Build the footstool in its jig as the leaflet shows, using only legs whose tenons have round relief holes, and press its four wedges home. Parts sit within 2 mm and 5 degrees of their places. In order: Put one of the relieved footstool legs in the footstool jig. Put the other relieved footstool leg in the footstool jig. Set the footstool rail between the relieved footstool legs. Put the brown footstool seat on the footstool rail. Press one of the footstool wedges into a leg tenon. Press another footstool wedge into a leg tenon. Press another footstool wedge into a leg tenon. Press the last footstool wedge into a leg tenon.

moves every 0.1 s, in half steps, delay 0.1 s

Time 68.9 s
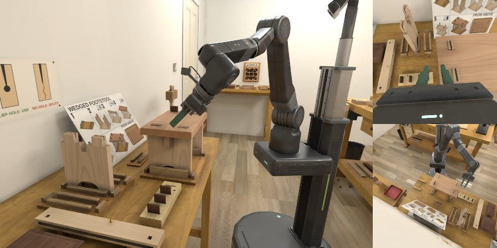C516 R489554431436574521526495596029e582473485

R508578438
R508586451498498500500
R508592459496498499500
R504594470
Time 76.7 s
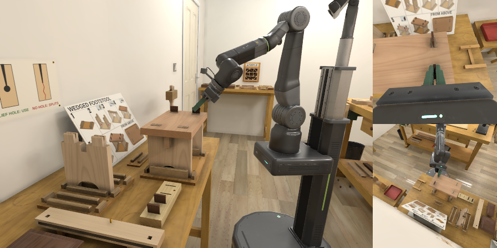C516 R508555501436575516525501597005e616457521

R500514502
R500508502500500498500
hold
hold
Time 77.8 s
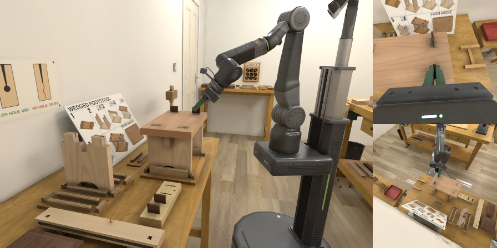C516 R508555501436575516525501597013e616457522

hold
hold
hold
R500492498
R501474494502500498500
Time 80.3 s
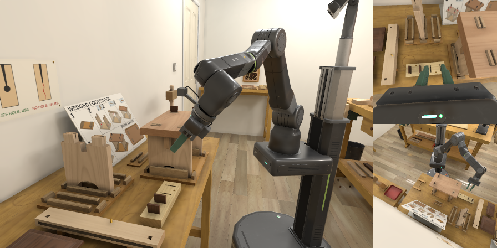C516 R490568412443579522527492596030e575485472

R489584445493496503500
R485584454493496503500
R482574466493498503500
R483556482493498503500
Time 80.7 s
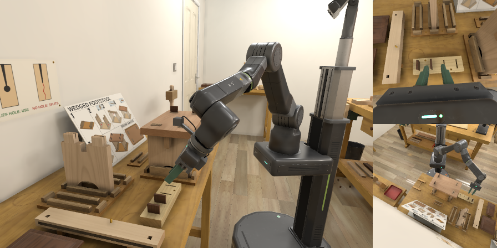C516 R487587400442579518525496597030e568497461

R487534495
R494512501
hold
hold
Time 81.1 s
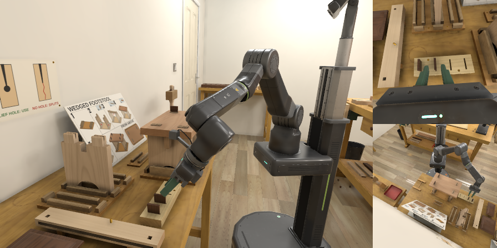C516 R484594399441579516524499597030e565503458

R502498502
R497502504
R489512506
R482522507
R480526508
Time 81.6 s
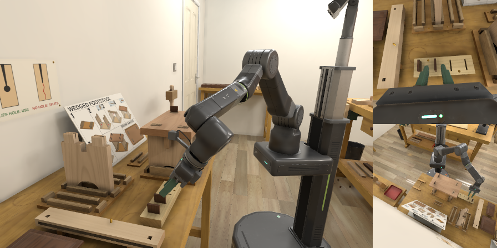C516 R482596399441579516524499597030e563505458

R480524510
R484520509
R491514506
hold
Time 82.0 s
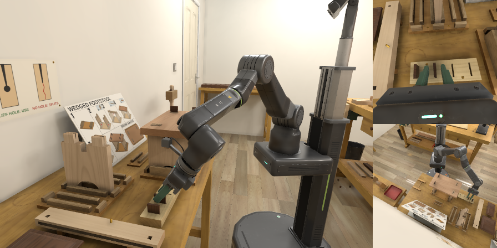C516 R478601401441579516524499597030e561508458

R500498502
R502496500500500502470
hold
R502498502
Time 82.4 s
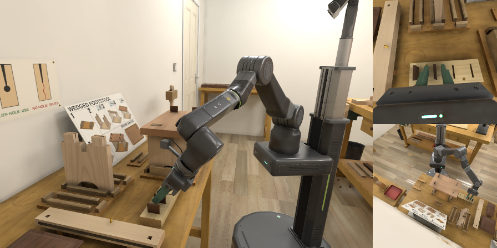C516 R478602400440579516524499597027e561508458

hold
hold
hold
R502474502
R501448504
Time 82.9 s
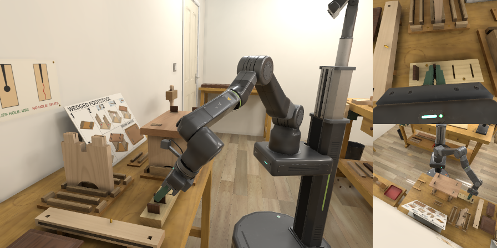C516 R477602401440579516524499597005e560508458

R499422514498500500500
R497410528
R493406544
R489408557
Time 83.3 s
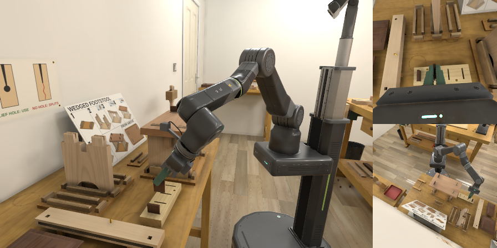C516 R477587403440579515524500597005e563500463

R487410565
R488412569
R488414571
R488416573500502500500
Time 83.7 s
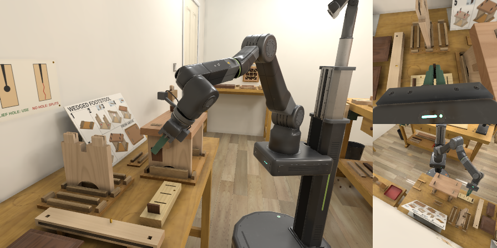C516 R474567417440579515524500597005e567488475

R489420575
R490426580
R491436588
R492452592500502502500
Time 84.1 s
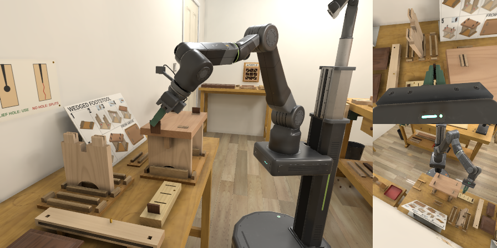C516 R471550433440579515524500597005e572478487

R495476587
R497500575500502500500
R498518551
R498526528
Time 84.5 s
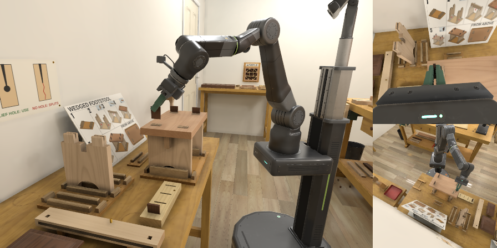C516 R470545451440578515525500597005e576472497

R502518513
hold
hold
hold
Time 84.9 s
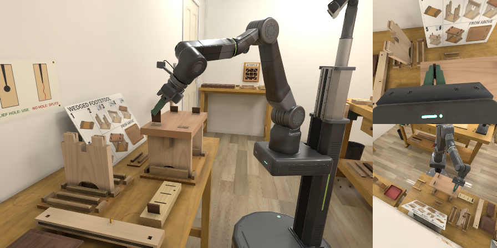C516 R469549455440579516526500597005e576472498

R502504500498498500500
R502512498
R502516498
R502518500
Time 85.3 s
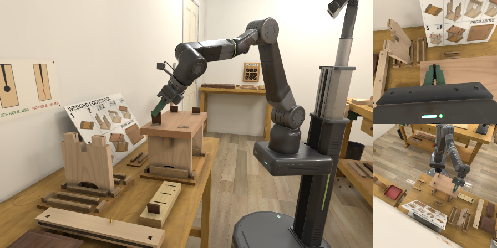C516 R469550455440579515525501597005e576472498

R502520502
R502524502
R502524502
R502522502
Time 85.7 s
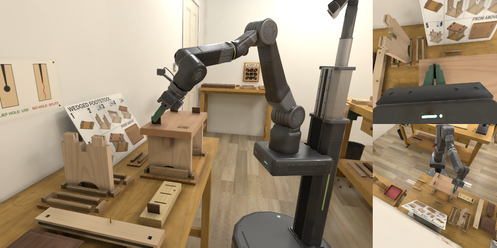C516 R469555455440579515525501597005e574473498

R502522500
R502522500500500498500
R502514500
R502508500
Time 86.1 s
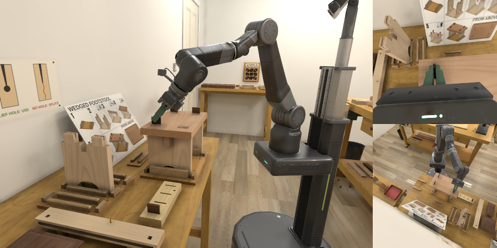C516 R469555455439578514525502597005e574473498

R502506500
hold
hold
R502498500500500500500
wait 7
R502498500500500500525
hold
hold
hold
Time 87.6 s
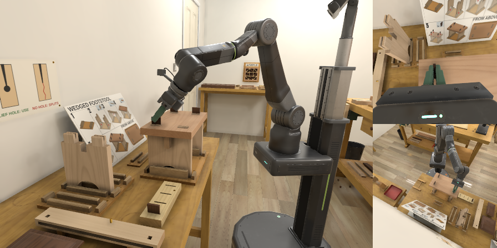C516 R469555455440578514525501597005e575473498

hold
hold
R504494503
R509478498502502498500
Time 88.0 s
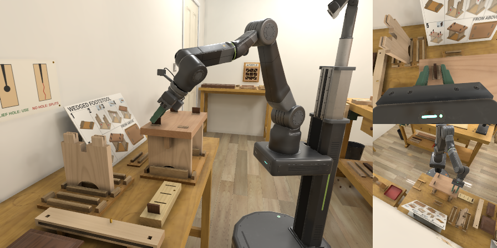C516 R469555454439578514525501597030e575473498

R512462490506502499500
R515454474506502501500
R516458460506502499500
R515478444507502497500
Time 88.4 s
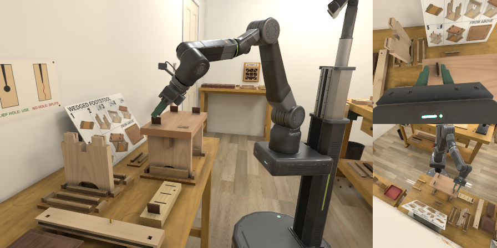C516 R472547450440578518526498597030e577473495

R514504431505502497500
R514530419504502499500
R515544413504502499500
R515552413503502496500
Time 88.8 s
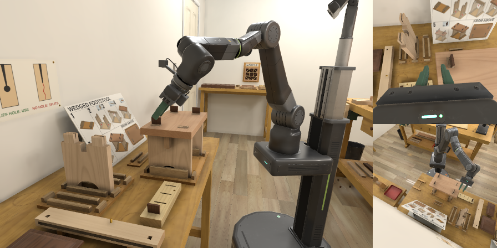C516 R474549436442578522527494596030e573477487

R517556416502502498500
R518560418
R518562420
R518564422498498500500
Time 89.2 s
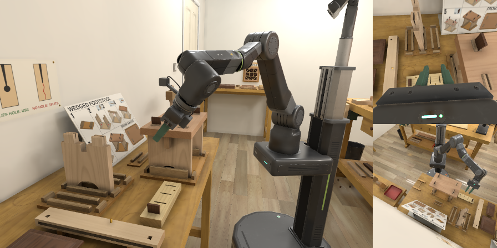C516 R478563415443579524528491595030e568492469

R519566424
R519568424496496501500
R519570426495496503500
R513572435493496503500
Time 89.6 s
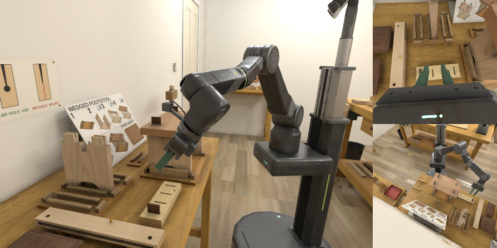C516 R481576399443579522527492596030e566501460

R507568444493496503500
R496552467493496503500
R493536484495498503500
R494516499
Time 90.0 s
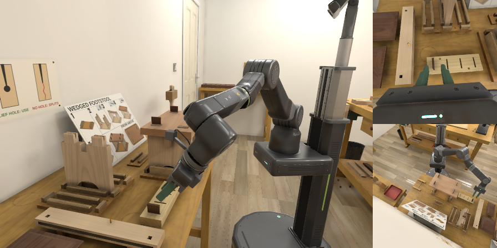C516 R482592387441579517525497597030e563513451

R500504500
R502496502
hold
R499500504
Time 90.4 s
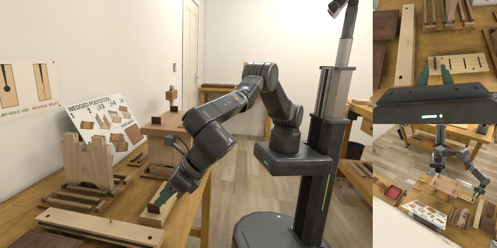C516 R481594386440578517525498597030e563514451

R491510504
R482520507
R476526509498498502500
R478524510
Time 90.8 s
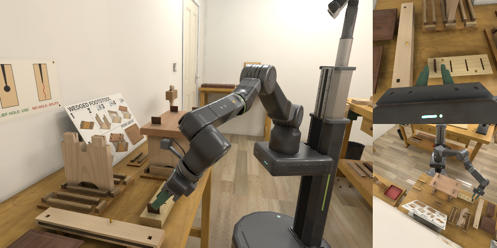C516 R478597387440578517524498597030e562516451

R482520509
R487514506500500500500
R495508503
hold
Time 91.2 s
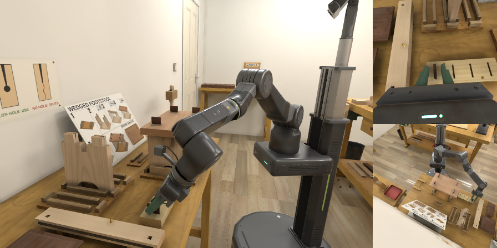C516 R474602388440578516524498597030e559519451

R504496503500500500470
R502496502
hold
hold
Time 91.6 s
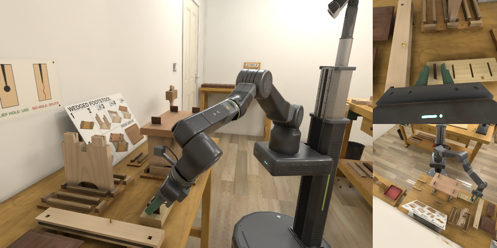C516 R474602388440578516524498597030e559520451

hold
hold
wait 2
R502476502
R503452505
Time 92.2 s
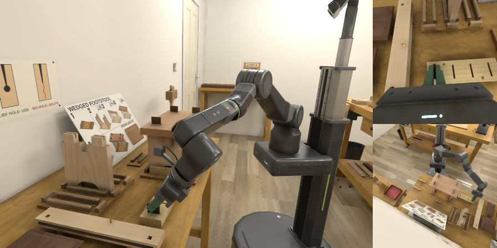C516 R474602388440578516524498597005e559520451

R506430513
R509420526
R516414542498500500500
R520416555
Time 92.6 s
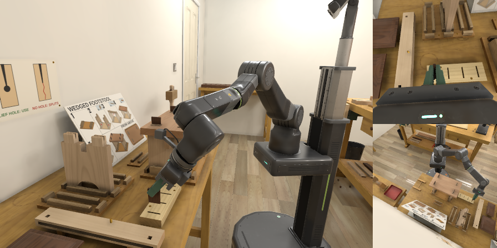C516 R475588391440578516524498597005e561511455

R522420565
R523424570
R525426570
R524428572500502500500
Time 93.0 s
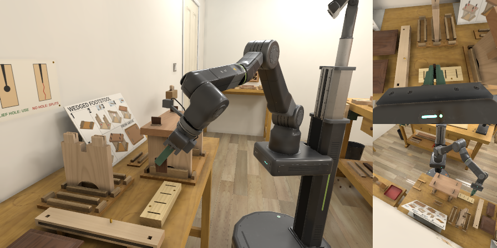C516 R480569406440578515523499597005e570489470

R526430574
R526430573500502500500
R528432575
R527438579
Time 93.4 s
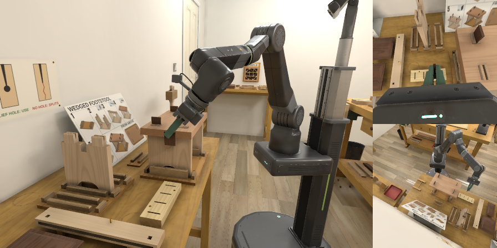C516 R486554422440578515524500597005e579476483

R530448585
R530462587500502500500
R527484579
R523504568500502500500
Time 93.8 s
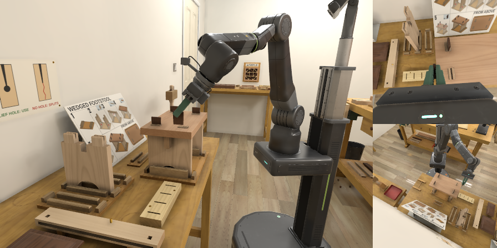C516 R491544438440578515525500597005e587468494

R515518546
R509524524
R504518509
hold
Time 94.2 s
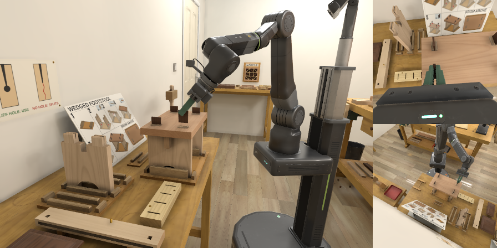C516 R494548448440578516525500597005e591465499

hold
hold
R502504502498498500500
R500510502496498499500
R500516502
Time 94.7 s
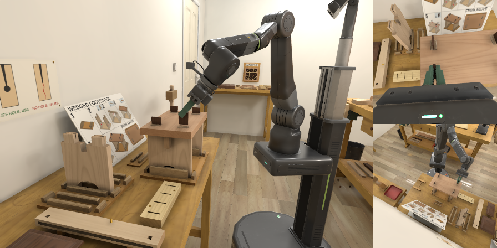C516 R494549448440578515525500597005e591465499

R502518500
R502522500
R502524500
R502526502
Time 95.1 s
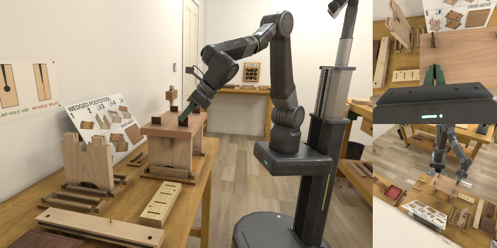C516 R494553448440579514525501597005e590466499

R502522502
R502524502
R502522502
R502514502
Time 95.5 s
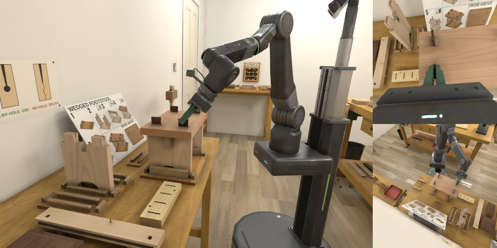C516 R494555448439578514525502597005e589466498

R502508502
R502506502
hold
hold
R502498500500500500500
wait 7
R502498502500500500525
hold
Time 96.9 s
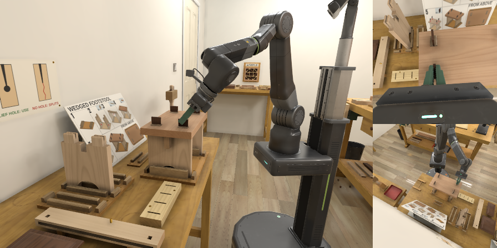C516 R494555448439578514525502597005e590466498

hold
hold
hold
hold
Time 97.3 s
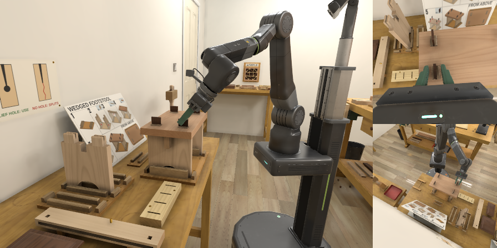C516 R494555448439578514525502597030e590466498

R502494502
R503480505
R505462507
R506442509498500502500
R511434508
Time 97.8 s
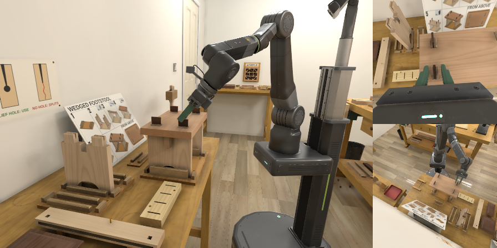C516 R494551449439578514525502597030e591465500

R514442503
R515458495500500498500
R520472490
R520482490502500498500
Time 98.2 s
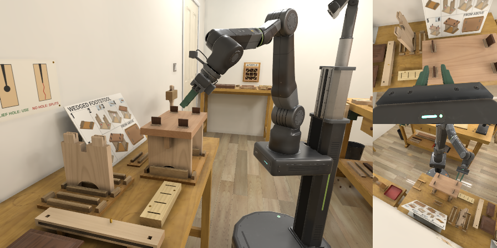C516 R497539449439578513525502597030e596463503

R513490494
R504496499
hold
hold
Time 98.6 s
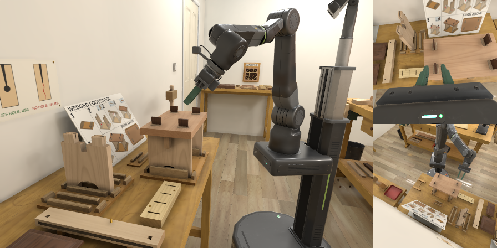C516 R500536447440579514525501597030e597463503

hold
hold
hold
hold
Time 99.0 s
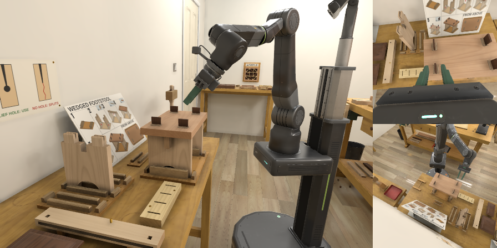C516 R499536447440579514525501597030e597463503

hold
hold
hold
hold
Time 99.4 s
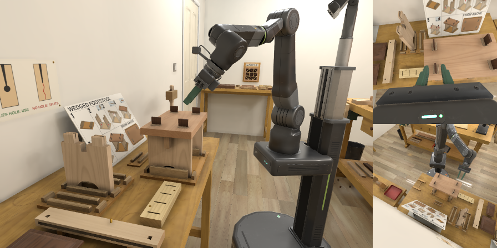C516 R499536447440579514525501597030e597463503

done
